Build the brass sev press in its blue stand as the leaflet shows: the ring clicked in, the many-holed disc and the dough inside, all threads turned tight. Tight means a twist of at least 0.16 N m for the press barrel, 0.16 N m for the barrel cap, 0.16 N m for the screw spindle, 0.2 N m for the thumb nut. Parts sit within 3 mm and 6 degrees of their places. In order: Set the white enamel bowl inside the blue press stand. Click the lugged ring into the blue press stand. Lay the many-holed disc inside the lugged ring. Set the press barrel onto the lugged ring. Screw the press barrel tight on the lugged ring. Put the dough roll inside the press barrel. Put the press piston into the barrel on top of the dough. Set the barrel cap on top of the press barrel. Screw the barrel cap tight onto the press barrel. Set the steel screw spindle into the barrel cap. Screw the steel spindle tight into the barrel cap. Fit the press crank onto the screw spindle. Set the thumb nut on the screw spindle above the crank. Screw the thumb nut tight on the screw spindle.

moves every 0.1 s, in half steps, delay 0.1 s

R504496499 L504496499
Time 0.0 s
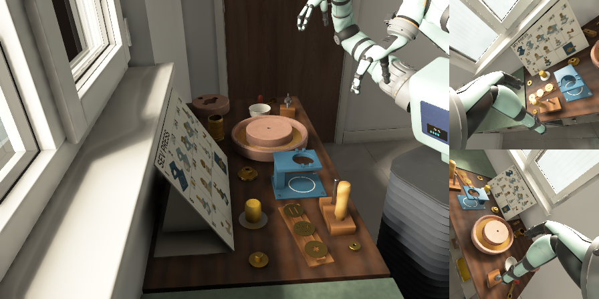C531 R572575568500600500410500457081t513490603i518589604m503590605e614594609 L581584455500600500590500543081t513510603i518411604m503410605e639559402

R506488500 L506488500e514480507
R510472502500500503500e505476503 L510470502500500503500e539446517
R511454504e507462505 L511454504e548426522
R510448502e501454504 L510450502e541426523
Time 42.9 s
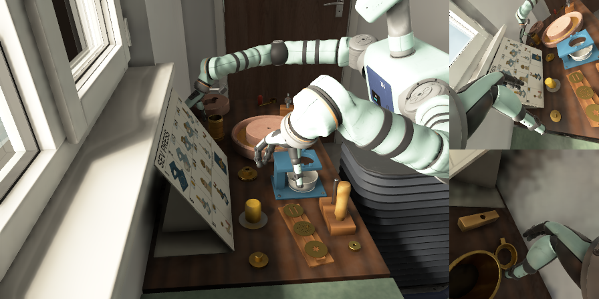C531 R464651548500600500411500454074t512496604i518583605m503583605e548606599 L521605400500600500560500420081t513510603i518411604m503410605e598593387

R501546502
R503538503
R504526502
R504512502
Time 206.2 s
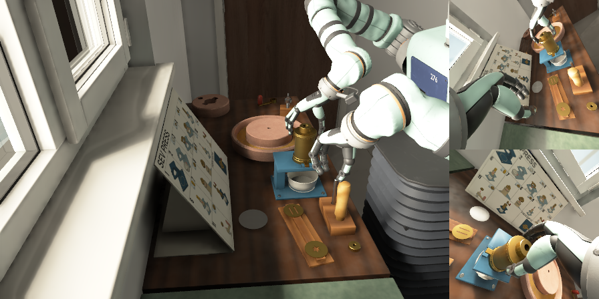C531 R548621469500600500401500512065t512501604i517578605m503578605e568552537 L546604397500600500559500420025t513480604i518442605m503442605e620584350

R500498503498432501500t500503500i500497500m500497500
R500498503498458501500t500505500i500495500m500495500
Rt500505500i500495500m500495500
Rt500502500i500495500m500495500
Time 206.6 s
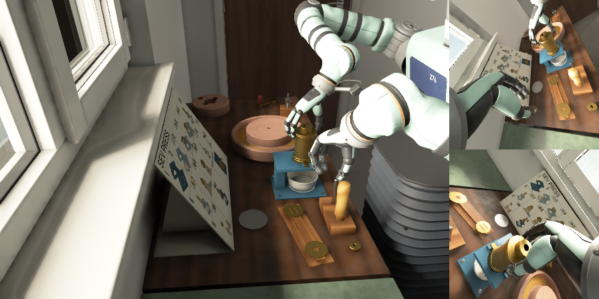C531 R548621469500600500406500466060t512503604i517575605m503576605e564563551 L545604398500600500559500420025t513480604i518442605m503442605e621584350

Rt500509500i500495500m500498499
Rt502525497i500485499m500493499
Rt504540491i500476496m500489498
Rt503538491
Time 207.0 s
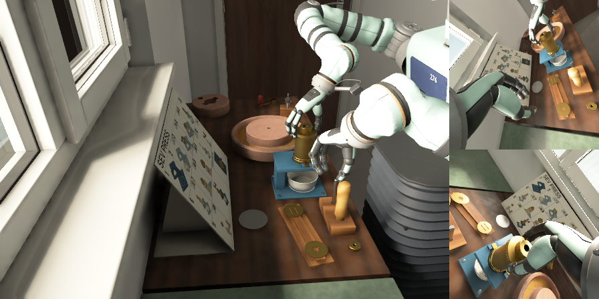C531 R548621469500600499406500466054t512505604i518572605m503572605e564563551 L546604397500600500560500420025t513480604i518442605m503442605e621584350

Rt503534492m501488498
Rt502528495i499481498m501490499
R501496502500502500500t502522497i499485499m501493499
R503496500500520500500t501516499i499489500m500495500
R503496500500544500500t501512500i499492500m500496500
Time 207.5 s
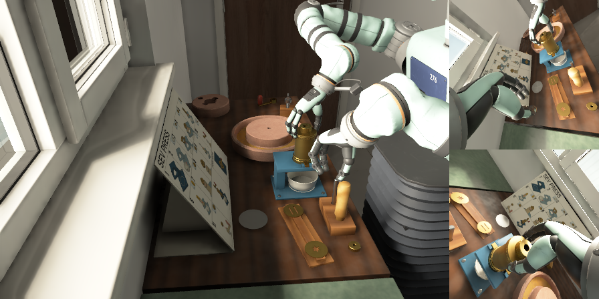C531 R548621469500600499405500468053t512506604i519572605m504572605e564563551 L546604397500600500559500420025t513480604i518442605m503442605e621584350

R501496502500564500500t503509500i498493500m500497500
R503498503500576500500t507508500i498494499
R504496502500578500500t509514499i498491499m500495499
R504496502501572502500t508523498i498485499m500492499
